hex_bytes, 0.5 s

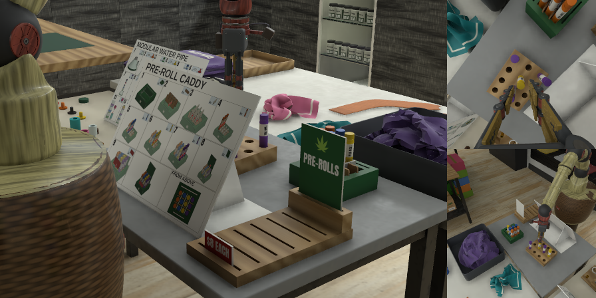R 29 433 1532, 0 100 -1, -14 -1 -99, 34. Base. Camera 598, 0 35 94, 100 0 0

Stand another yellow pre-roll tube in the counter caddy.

7F47F98A480A80D7EDBD6800800800
